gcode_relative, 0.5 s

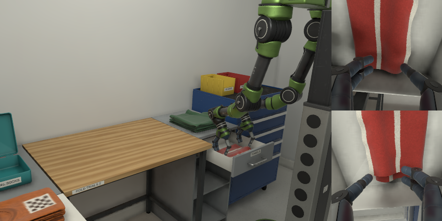R 412 -160 740, 1 -1 -100, 100 -1 1, 57, tips 0 -37 146, 12 37 147, -12 37 147. L 417 75 740, 2 0 -100, -100 1 -2, 54, tips 0 36 146, 12 -34 147, -12 -35 147. Base. Camera -672 1460 1497, 73 -62 -28, -64 -77 3

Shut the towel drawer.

T1 G91 G1 X-4.7 Y0.5 Z21.0 A0.1 B-5.4 C-0.3 S47.0
T1 M100 (thumb) 0.0 5.3 0.0
T1 M100 (index) 0.0 -5.3 -0.6
T1 M100 (middle) 0.0 -5.6 0.0
T2 G91 G1 X-4.9 Y-1.2 Z21.1 A0.0 B-5.2 C-0.6 S70.1
T2 M100 (thumb) 0.0 5.6 -0.3
T2 M100 (index) 0.0 -6.0 0.0
T2 M100 (middle) 0.0 -4.9 0.0
